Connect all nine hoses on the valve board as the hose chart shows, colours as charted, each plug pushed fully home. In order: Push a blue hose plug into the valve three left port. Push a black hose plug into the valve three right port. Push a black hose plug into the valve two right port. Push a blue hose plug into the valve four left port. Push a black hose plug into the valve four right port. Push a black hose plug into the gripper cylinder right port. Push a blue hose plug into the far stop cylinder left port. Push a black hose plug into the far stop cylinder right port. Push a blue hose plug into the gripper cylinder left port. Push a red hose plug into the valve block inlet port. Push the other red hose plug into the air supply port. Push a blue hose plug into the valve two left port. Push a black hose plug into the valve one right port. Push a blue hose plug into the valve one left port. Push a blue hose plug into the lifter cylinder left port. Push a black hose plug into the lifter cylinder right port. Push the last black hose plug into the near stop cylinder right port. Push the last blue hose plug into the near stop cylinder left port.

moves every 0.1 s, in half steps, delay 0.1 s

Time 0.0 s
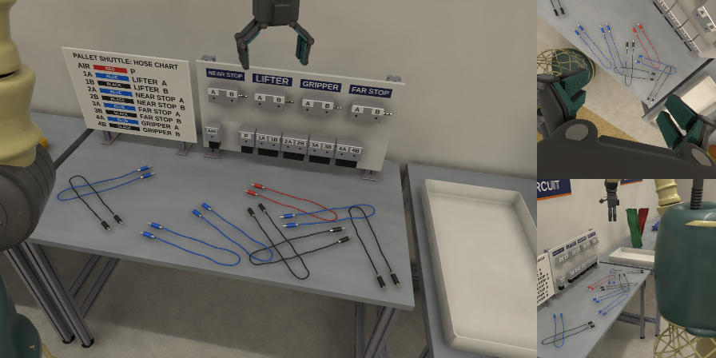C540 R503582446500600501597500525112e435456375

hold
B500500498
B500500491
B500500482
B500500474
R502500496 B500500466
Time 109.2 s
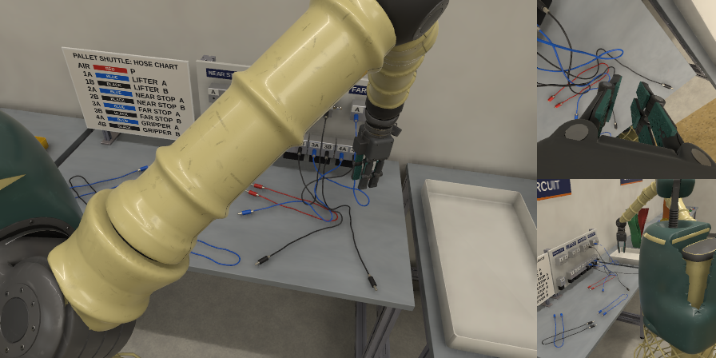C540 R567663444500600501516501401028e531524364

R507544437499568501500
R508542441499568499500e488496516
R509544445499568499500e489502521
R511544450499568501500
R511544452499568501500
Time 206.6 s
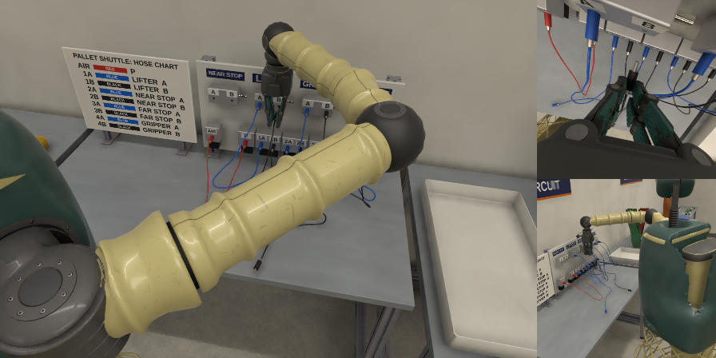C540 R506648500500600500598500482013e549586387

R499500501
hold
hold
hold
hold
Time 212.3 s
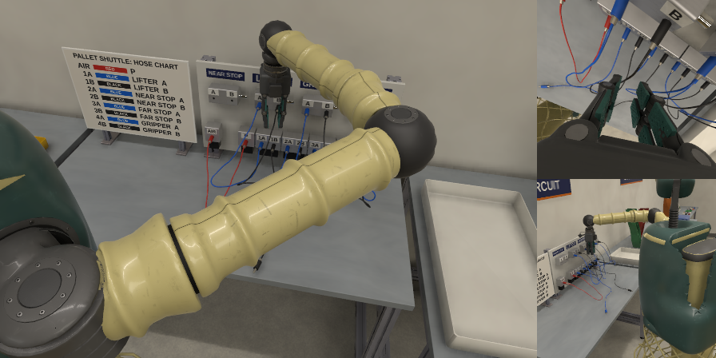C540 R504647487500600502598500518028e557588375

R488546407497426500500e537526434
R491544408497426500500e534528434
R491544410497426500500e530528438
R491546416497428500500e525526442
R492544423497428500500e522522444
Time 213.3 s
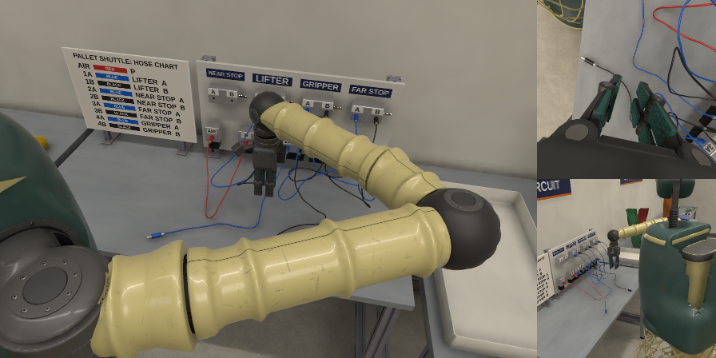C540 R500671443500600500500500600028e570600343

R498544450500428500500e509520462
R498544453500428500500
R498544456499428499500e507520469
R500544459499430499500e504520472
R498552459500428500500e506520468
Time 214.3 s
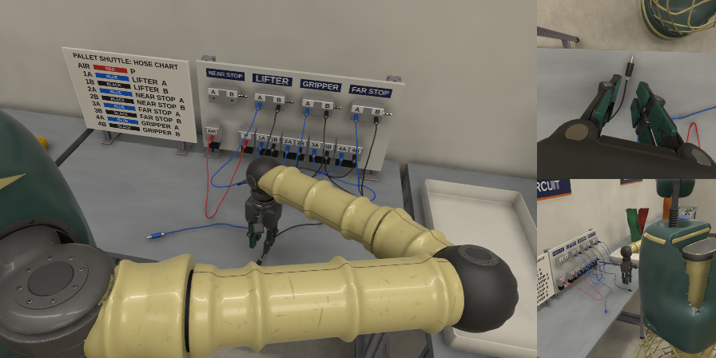C540 R500701423500600500408500539028e572613330

R499510499
R499502499501500499500
hold
hold
hold
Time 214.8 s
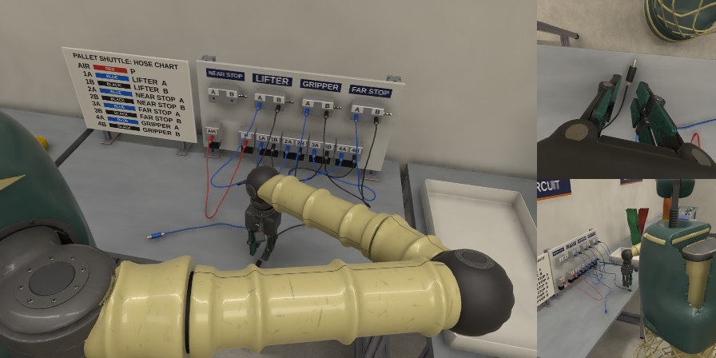C540 R500704422500600501407500538028e572613330

R499510501
R499522501
R497534500
R497540500e498522504
R497534500e497522506
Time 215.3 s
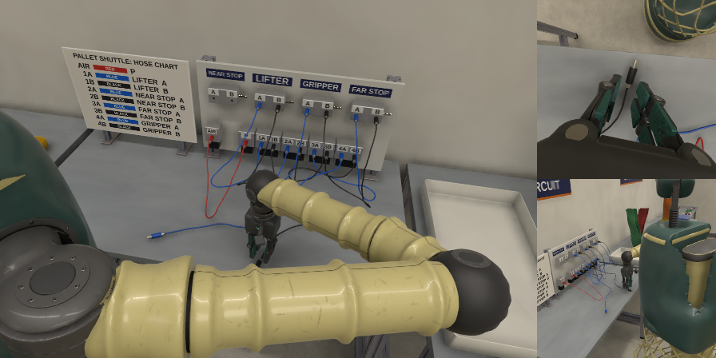C540 R500710422500600500407500538028e572616332

R499524501e498512504
R500512500e499506501
Re499506499
hold
hold
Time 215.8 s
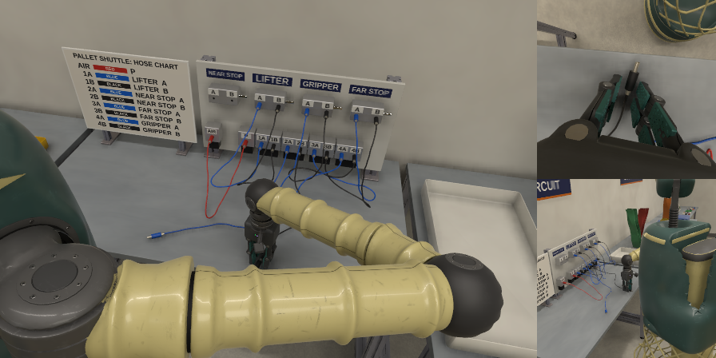C540 R500714422500600500407500538028e571618332

hold
R499500501500500500473
hold
hold
hold
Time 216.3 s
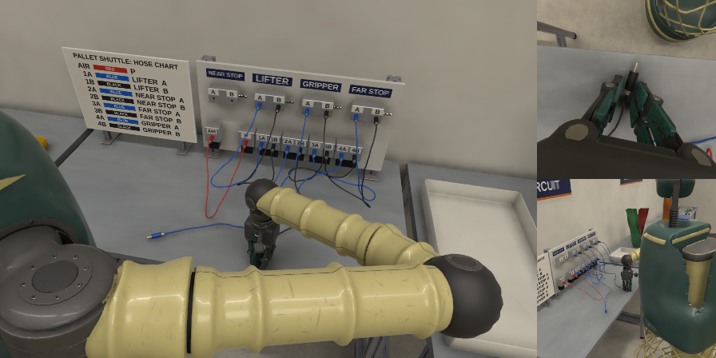C540 R500714422500600500407500538013e571618332

hold
hold
R500490500
R500474500
R497454503500504500500
R497438506500510500500e503474494
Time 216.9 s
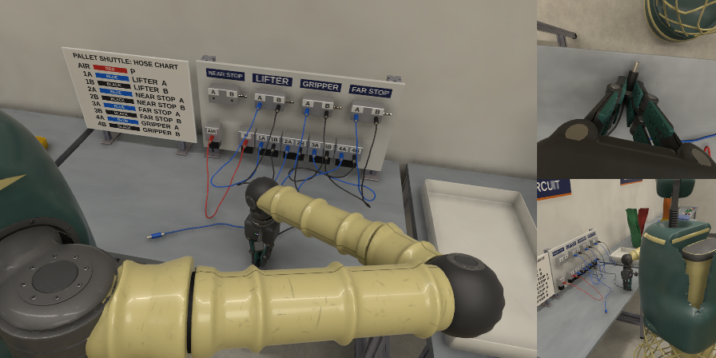C540 R500710422500600501408500538012e572615331

R495428513499524501500e501472501
R492426521499542501500e498472515
R490424531497556500500e499474523
R489420535500564500500e494472529
R487418536500568500500e496468531
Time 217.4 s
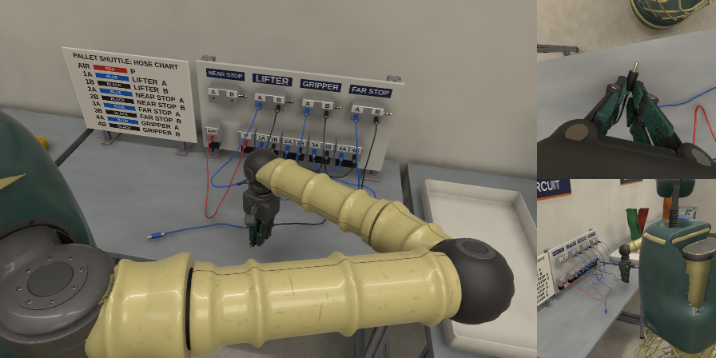C540 R498690428500600500427500569012e571608335

R488418538500570500500e493466534
R488418538499570501500e491466535
R488416538499570501500e493460531
R486418538500570500500e490462536
R484422539500570500500e488462538
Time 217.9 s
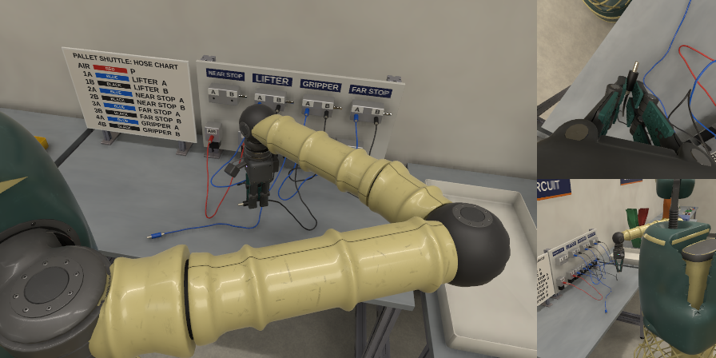C540 R495667438500600500485500599012e569597344

R482434546500570500500e487462542
R475448553500570500500e481470556
R468464562500570500500e476472565
R460480572500570500500e471480575
R457486577500570500500e467484579
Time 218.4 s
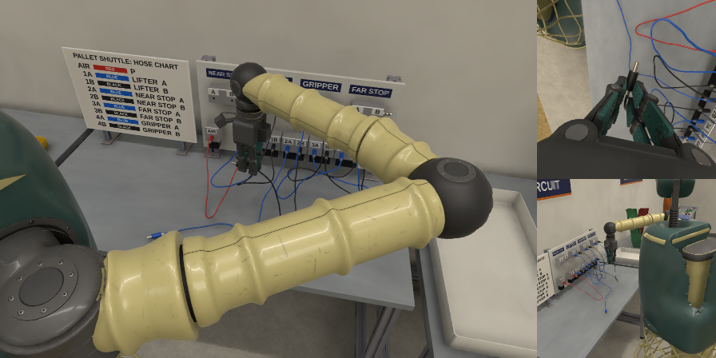C540 R488652452500600500550500586012e563589361

R456492579501570501500e463488580
R454494577501570501500e461488576
R456494576503570500500e459486573
R457494577501570499500e454490574
R456492579500568500500e453488570
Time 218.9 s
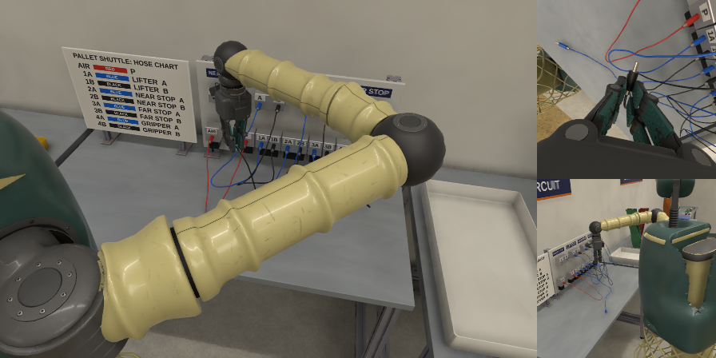C540 R476650473500600500593500536012e552586383

R459494573501562501500e453490565
R467496565503554500500e458496555
R479496560501540499500
R490496558501526499500
R499498558501516501500
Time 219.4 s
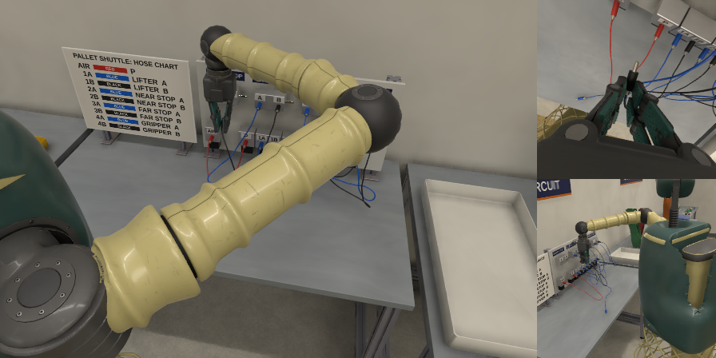C540 R467649492500600499599500488012e540583398

R505500558e473510533
R509500554e478510526
R508500544e481504520
R506500527e487504515
Re496500504
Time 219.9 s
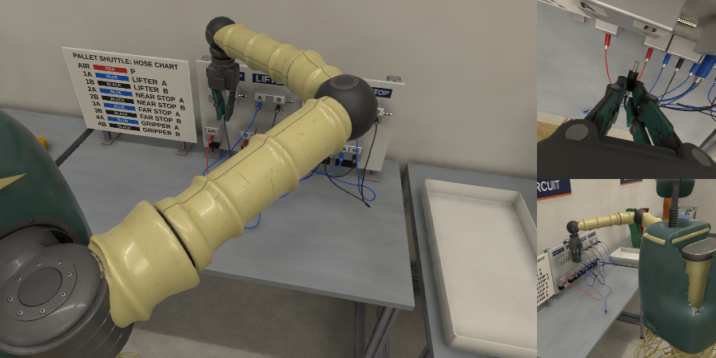C540 R469649506499600499598501483012e534585405

R501498501501500499500
hold
hold
hold
hold
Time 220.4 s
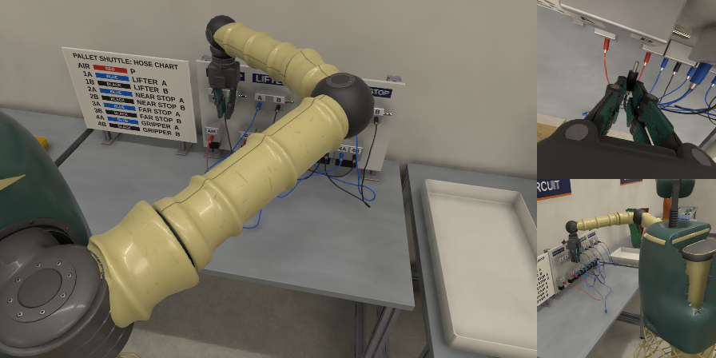C540 R469649507500600500599500483012e534585405

hold
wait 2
R501500510
R501502518501500499500
R500502521e490508512
R502500520
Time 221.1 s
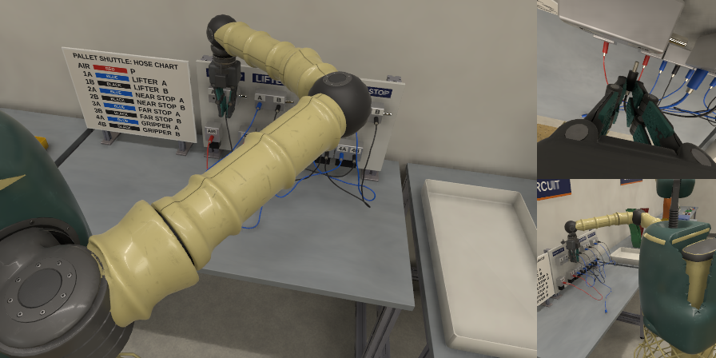C540 R469649510500600500598500483012e532585407

R502500517
R502500514
R502500514
R502500514
hold
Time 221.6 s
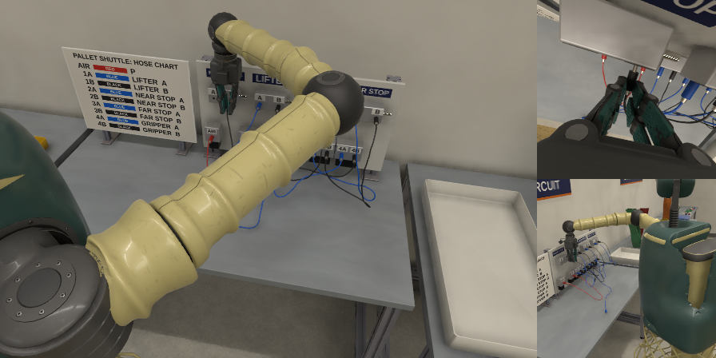C540 R470649514500600501599500483012e530586409

hold
hold
R499502501500500500500
hold
hold
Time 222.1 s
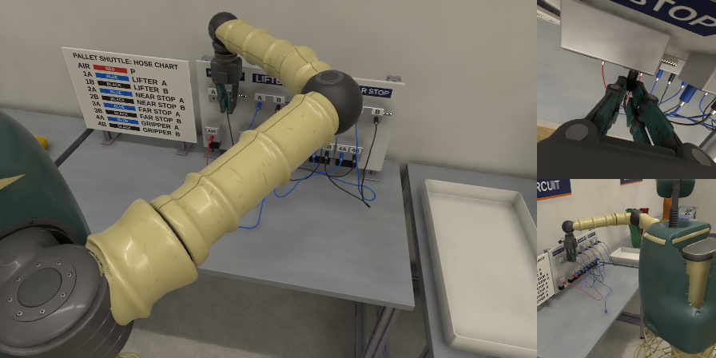C540 R470649515500600501599500483012e530585409

R501502507
R502502514
R503502519
R503502521
R502502517e496508504
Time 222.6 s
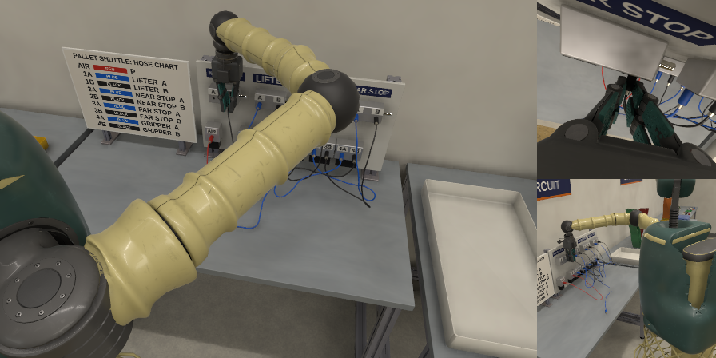C540 R470649517500600500599500483013e528585411

R504502513
R503502506
R500502497
hold
hold
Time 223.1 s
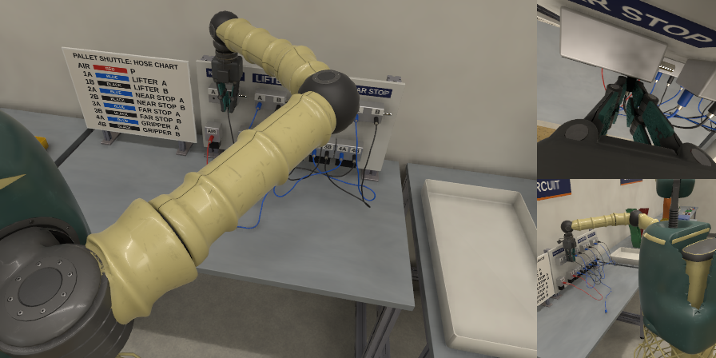C540 R470649517500600501599500483012e529586410

hold
hold
hold
hold
hold
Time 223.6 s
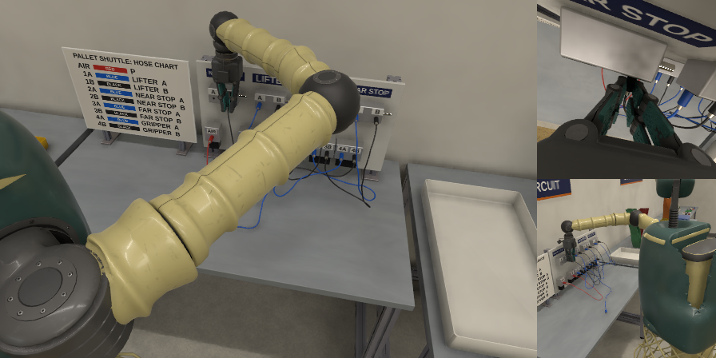C540 R470649517500600501599500483012e529586410

hold
hold
hold
hold
R500502497500500500516
hold
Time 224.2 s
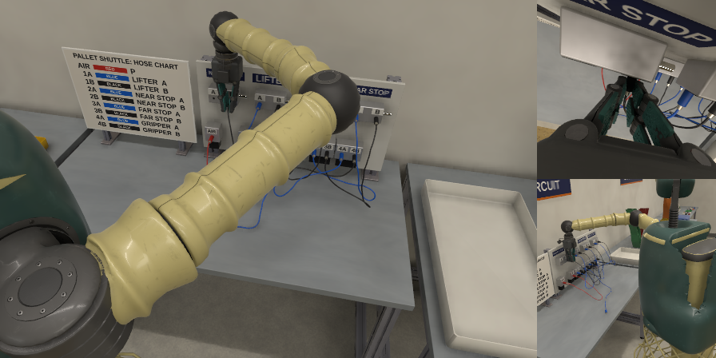C540 R470649516500600501599500483013e529586410

hold
hold
R497494494
R496484484
R493474471
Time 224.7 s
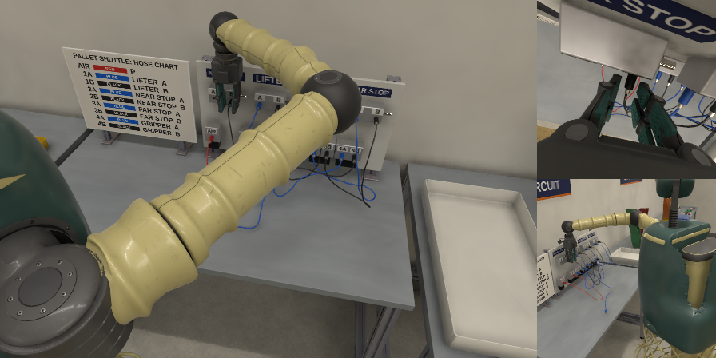C540 R470648515500600501599500483029e530585409

R491470457500498500500e521486478
R484478444500490500500e528492471
R477502434499474501500e530500470
R467526422499458501500e531514472
R457544412499446499500e532522470
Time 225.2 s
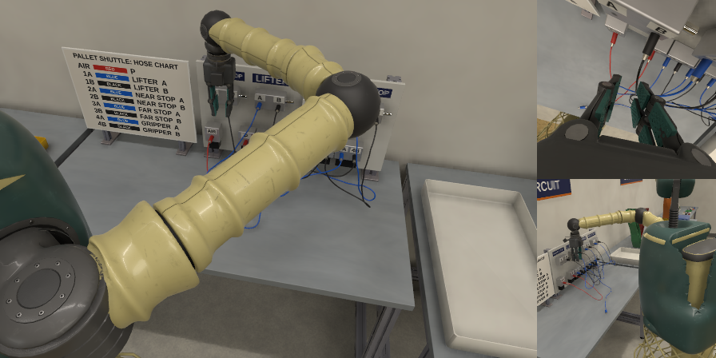C540 R464646498500600502600500502029e537584401

R453552405499440499500e529524473
R449554400497436500500e528528474
R450556402499434501500e524532478
R449558406499432501500e518530484
R450560413497430500500e513534491
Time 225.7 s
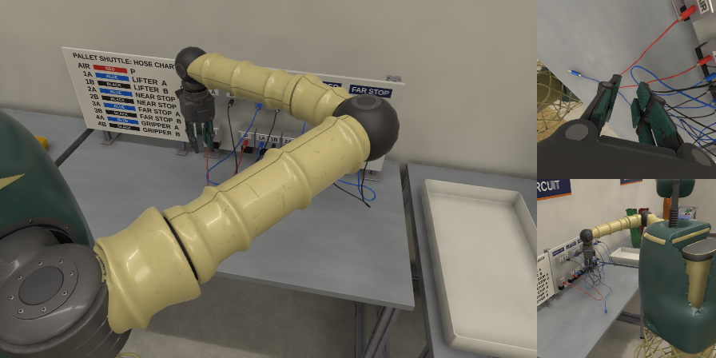C540 R452661472500600502581499558029e544591394

R451560420497430500500e503532500
R454558429499430499500e503532503
R455558436500432500500e498536507
R454558444499432501500e492534512
R455560451497430500500e485534519
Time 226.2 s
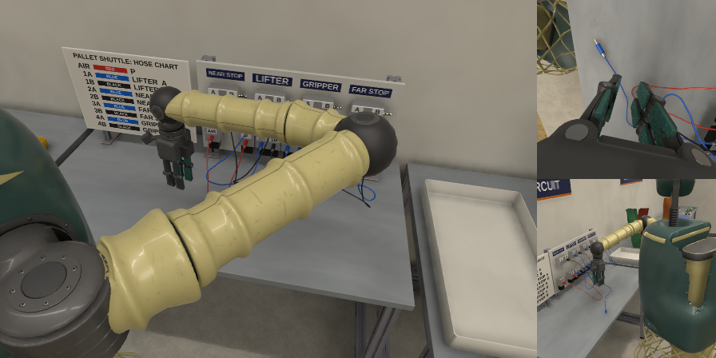C540 R439677453500600501528500596029e544600396

R459558459499432499500e482530522
R462566462500434500500e482532522
R466572466500442500500
R474574475500456500500e484538518
R482568484500472500500e487542512
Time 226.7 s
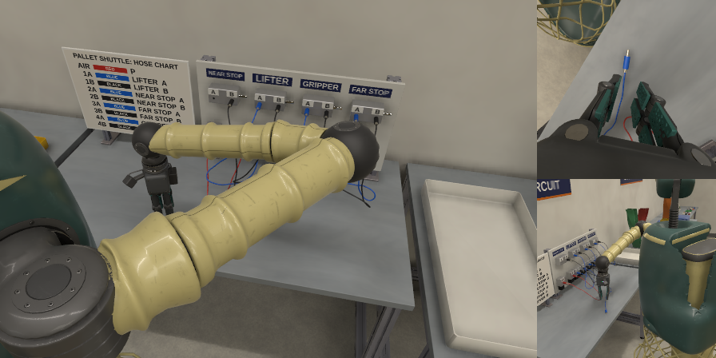C540 R429696443500600500471500596029e539609402

R492552491500486500500e496534504
R497530497
R499512499
R500502500
hold
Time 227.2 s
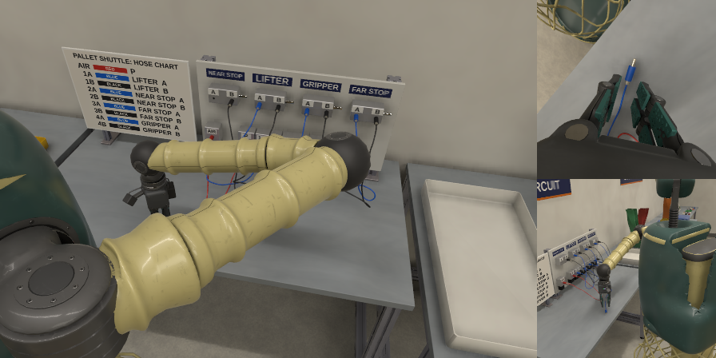C540 R428704442500600500466500594029e538614403

hold
hold
R500510500
R500524500
R499534499e497526500
R499538499500502500500e499530499
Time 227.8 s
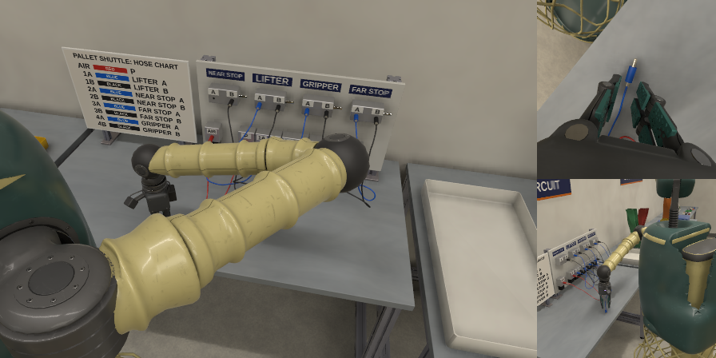C540 R428708442500600500466500594029e537617403

R499536499e497526500
R500526500
R500512500
hold
hold
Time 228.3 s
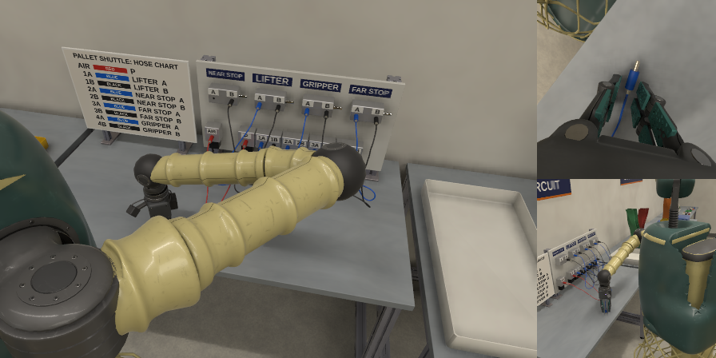C540 R428714442500600500466500594029e537620403

hold
hold
R500500500500500500472
hold
hold
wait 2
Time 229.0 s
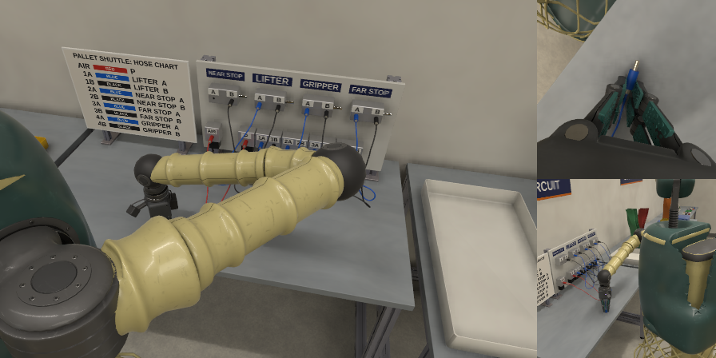C540 R428714442500600500466500594012e537620403

hold
R497492500
R499474501
R500452503500504500500e506474497
R501436504500512500500e509468495
R502426509500524500500e509466495
R504422513499540501500e510460493
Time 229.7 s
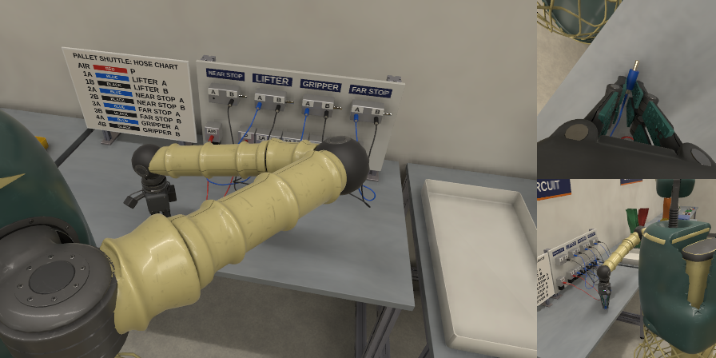C540 R429703443500600501473500596012e538613402

R503418519499554501500e509458495
R505410523500566500500e503460497
R506406524500570500500
R507406526499570501500e500448497
R509412530497570500500e499456499
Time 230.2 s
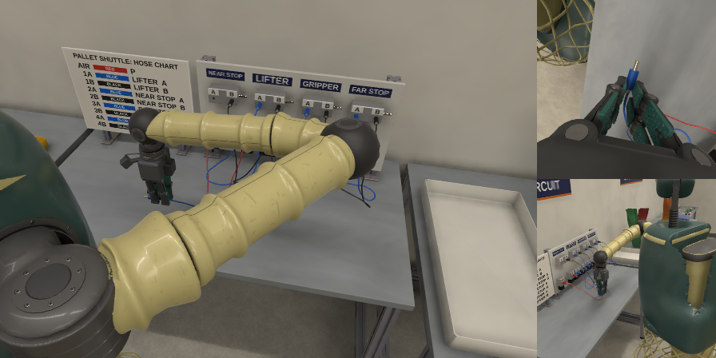C540 R430678448500600501529499596012e540600400

R515418540499572499500e499458499
R524432556500572500500e500466497
R532446574500570500500e497468500
R542460587500570500500e494474503
R547464593500570500500e490478507
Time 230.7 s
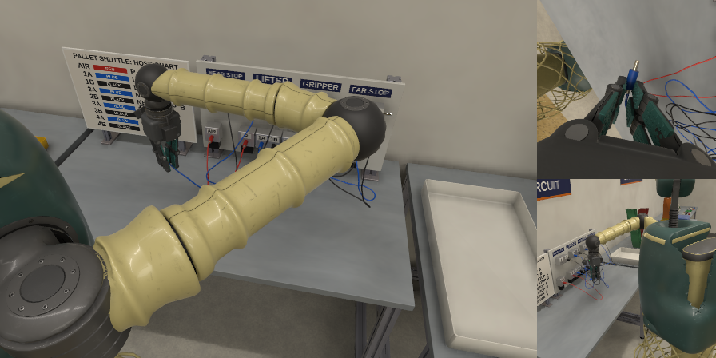C540 R436659463500600500583500556012e539591400

R548464594500570500500e490482509
R546468591501568499500e487484512
R540474582501558499500e482482513
R532482571501546499500e485486511
R526486561503532500500e484492515
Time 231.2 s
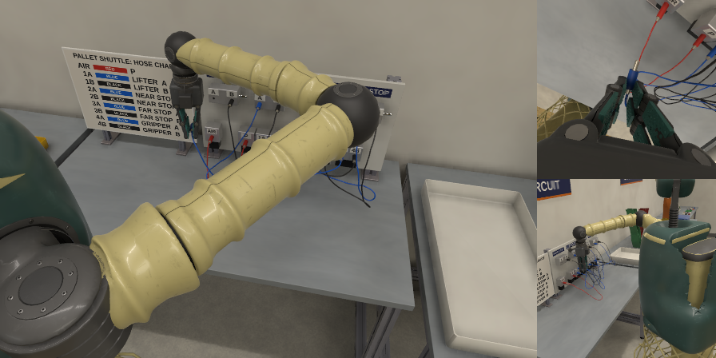C540 R449651488500600499600500498012e535587404

R520488557501522499500e481498520
R515494557501512499500
R512500560501504499500
R509502554e475506523
R508500544
